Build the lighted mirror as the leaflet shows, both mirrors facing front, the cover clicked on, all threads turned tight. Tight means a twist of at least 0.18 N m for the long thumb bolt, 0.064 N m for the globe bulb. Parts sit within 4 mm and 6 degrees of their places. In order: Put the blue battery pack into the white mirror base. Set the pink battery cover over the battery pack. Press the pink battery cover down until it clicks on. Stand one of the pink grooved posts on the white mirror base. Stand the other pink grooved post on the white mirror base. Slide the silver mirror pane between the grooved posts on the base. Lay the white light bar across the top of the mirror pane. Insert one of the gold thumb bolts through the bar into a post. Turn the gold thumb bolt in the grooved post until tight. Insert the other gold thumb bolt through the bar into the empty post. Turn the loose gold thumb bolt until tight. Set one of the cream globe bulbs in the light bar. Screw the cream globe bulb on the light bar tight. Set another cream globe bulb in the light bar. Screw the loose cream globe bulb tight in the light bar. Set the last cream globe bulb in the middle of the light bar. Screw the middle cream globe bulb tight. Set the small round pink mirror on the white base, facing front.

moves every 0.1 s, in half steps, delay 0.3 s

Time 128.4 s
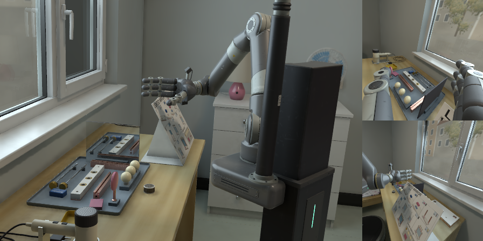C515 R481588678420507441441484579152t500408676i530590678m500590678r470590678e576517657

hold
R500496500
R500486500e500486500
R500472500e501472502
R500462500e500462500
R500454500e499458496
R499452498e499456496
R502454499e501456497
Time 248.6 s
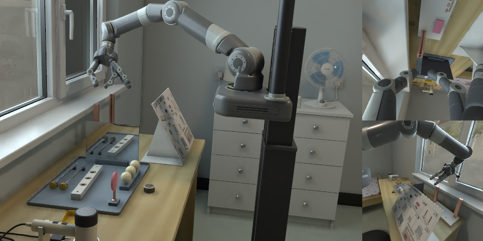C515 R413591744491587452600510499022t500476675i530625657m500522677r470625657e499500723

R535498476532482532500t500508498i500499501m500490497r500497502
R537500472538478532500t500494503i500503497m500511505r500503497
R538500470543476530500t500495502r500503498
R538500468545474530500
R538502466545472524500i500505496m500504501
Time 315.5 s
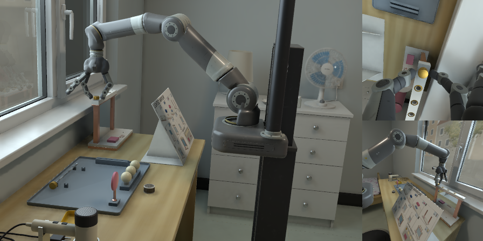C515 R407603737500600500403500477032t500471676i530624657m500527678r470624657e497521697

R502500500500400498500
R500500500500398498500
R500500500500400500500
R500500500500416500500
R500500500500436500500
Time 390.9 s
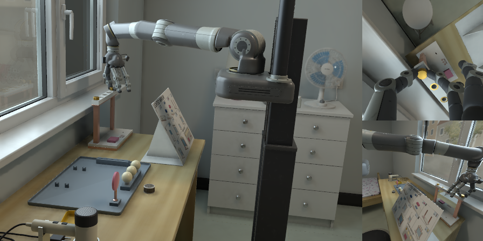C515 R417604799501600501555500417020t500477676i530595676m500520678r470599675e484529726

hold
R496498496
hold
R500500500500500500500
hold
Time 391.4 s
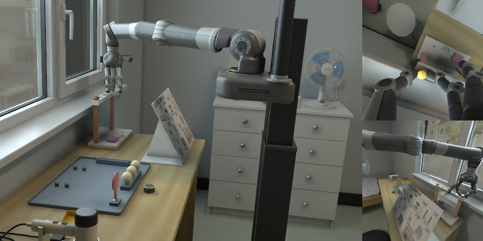C515 R416604798501600500523500403020t500476676i530595676m500519678r470599675e484530727

hold
hold
R498500498t500508497m500489496
R496498496500498502500t500503499m500495498
Rt500499500m500501500
R498500496500494500500t500498500m500502500
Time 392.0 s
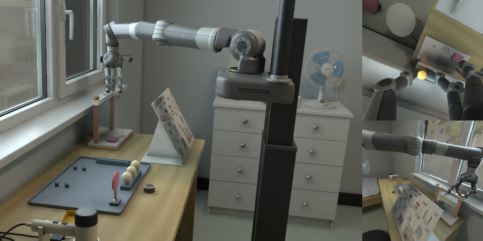C515 R416604799501600500522500403020t500476676i530595676m500519678r470599675e484530727

R498500498498476500500t500497500m500503500
R498500498498454500500t500496500m500504500
R500500500500430500500t500495500i500512494m500506500r500510494
R500498500500412500500i500520489m500506500r500517489
R500498500500406500500t500498499i500520488r500518487
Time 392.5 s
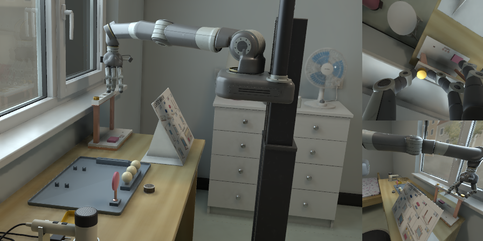C515 R416604798500600500536500407026t500473676i530595676m500522678r470599675e484530727

R502498500500404500500i500516489r500513490
R500500500500404500500i500511491r500510492
R500500498500406500500i500507494
R502500500500404500500i500504496r500504497
R500498500500402500500
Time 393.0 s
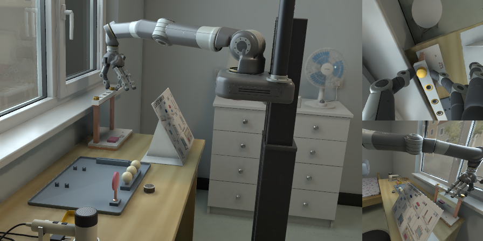C515 R416603798500600500594500466036t500469675i530619662m500528678r470619662e485528727

R500500500500402500500r500501499
R500500500500400500500i500501499
R500500500500400500500
R500500500500400500500r500502498e500500500
R500498500500400500500
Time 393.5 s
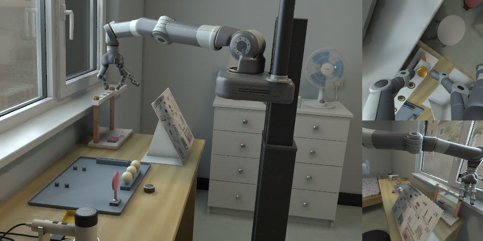C515 R416604798500600500583500556036t500469675i530624657m500528678r470624658e485526728

R500500500500402500500
R500500500500400500500
R502500500500400500500
R500498500500400500500
R500498500500400500500
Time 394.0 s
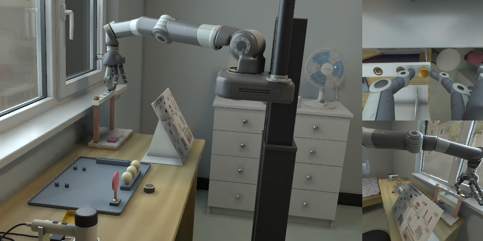C515 R416604798500600500501500600036t500469675i530624657m500528678r470623659e485525728

R500500500500402500500
R502500498500402500500
R500500498500400498500
R500498500500400498500
R502502502500400500500
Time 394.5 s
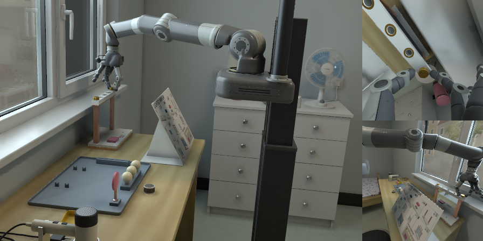C515 R416604798500600500419500558036t500469675i530624657m500528678r470623659e486523729

R500498500500412500500
R500498498500434500500
R500502498500460500500
R500502500500484500500
R500500500
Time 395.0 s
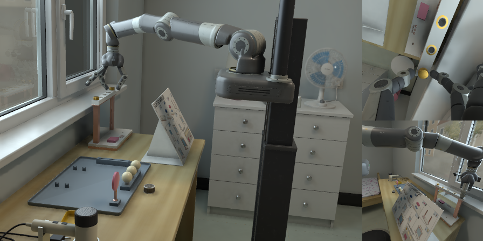C515 R416603798500600500404500472036t500469675i530624657m500528678r470623659e487523731

hold
hold
Rt500504500m500496500r500502498
R500498500500502500500t500511500m500490500
Rt500502500i500499501m500496499
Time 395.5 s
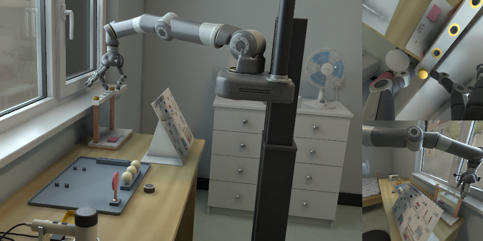C515 R416604798500600500408500461036t500469675i530624657m500528678r470622659e488523731

R498500502t500501500i500501500m500498500
R498500502500502500500t500504500
R500500502500506500500t500504501m500501501
R500498500500522500500
R498500498500544500500t500500499i500499501m500497500
R498500498500570500500t500503498i500496503m500491497r500501499
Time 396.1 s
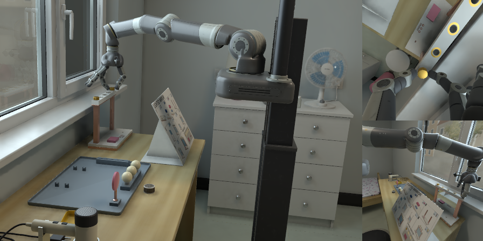C515 R416604799500600500407500463024t500475675i530625656m500523678r470622660e488524732

R498500498500590500500t500507497i500493506m500486495r500497503
R500500500500596500500t500509497i500493506m500487495r500493506e496508494
R500498500500598500500t500509497i500492506m500487495r500491507
R500498500500598500500i500492506r500492506
R500498500500598502500i500492506r500494504
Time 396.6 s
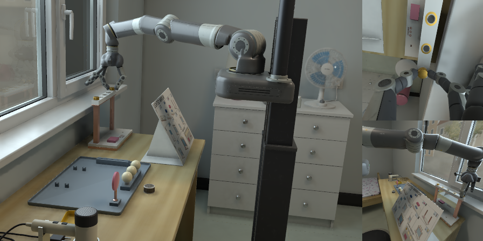C515 R415604798500600500403500522021t500477675i530621660m500521677r470619662e487526731

R502498500500598500500i500492505r500496503
R502498500500598500500i500492505r500495503
R500498500500598500500i500492505
R502498500500598500500i500492505r500498501
R502498500500600500500i500493504r500497502
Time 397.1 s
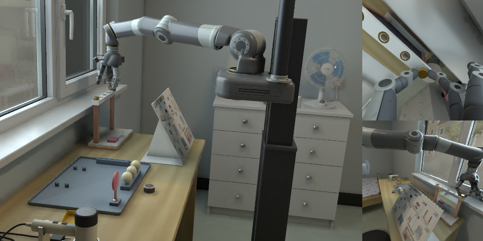C515 R415604798500600500461500592020t500478675i530608669m500521677r470610669e487526731

R502498500500598500500i500496502r500496502
R502498498500598500500
R502498498500598500500i500498500r500498501
R502498498500598500500r500497501
R502498498500598500500i500497501
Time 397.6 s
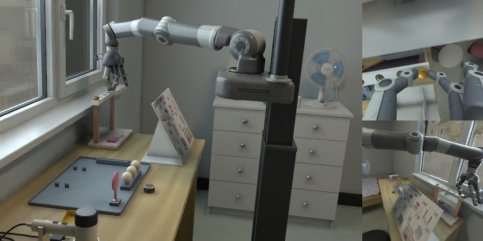C515 R415604799500600500552500585020t500478675i530599675m500521677r470603673e486527730

R502498498500598500500
R500498498500598500500i500498501r500496502e496510494
R500498496500598500500
R500498496500598500500
R500498498500598500500
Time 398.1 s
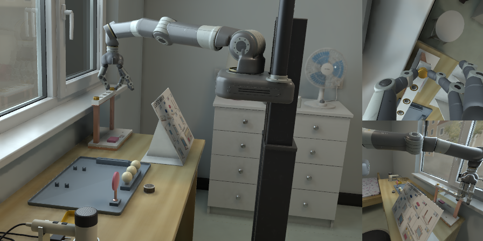C515 R415604799500600500600500507020t500477675i530596676m500521677r470599674e485528729

R500498498500598500500
R500498496500596500500
R500498498500580500500
R500498498500558500500
R500498498500532500500
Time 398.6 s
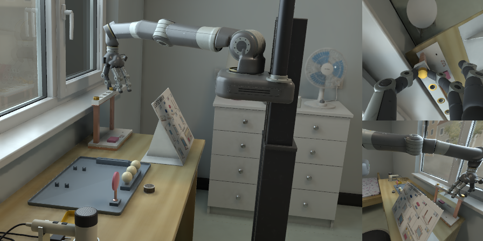C515 R416604799500600500564500423020t500477675i530595676m500521677r470596676e485529728

R498498498500512500500
hold
hold
Rt500507498m500490497r500499500
R500498498500498500500t500503499m500496499
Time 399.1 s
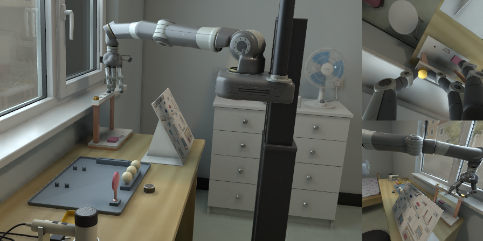C515 R416604799500600500530500405020t500477675i530595676m500521677r470596676e485530729

R500498498500496500500t500499500m500501500r500501500
R498498498500494500500t500498500m500502500r500501500
R498498498500476500500t500497500m500503500
R500500500500454500500t500497500m500503500
R502500500500430500500
R502500500500412500500i500508496m500502500r500508496
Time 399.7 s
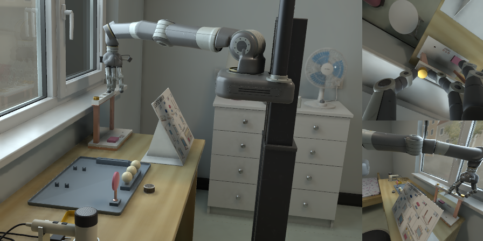C515 R415603798500600500535500406024t500475676i530595676m500523678r470596676e485530729

R500500500500406500500t500498500i500519490r500516491
R500500500500404500500i500520488m500502500r500517490
R500500500500404500500i500516489r500514490
R502500500500404500500i500510492r500511492
R502498500500406500500i500509493r500510492
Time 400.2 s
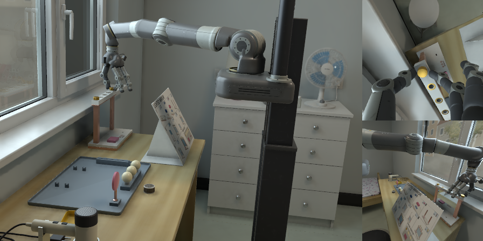C515 R415604798500600500590500456030t500472676i530608670m500526678r470607671e485528728

R500498500500406500500i500506495r500508493
R500500500500404500500e502506506
R500500500500404500500i500501499
R500500500500406500500i500503497
R500498500500404500500r500503497
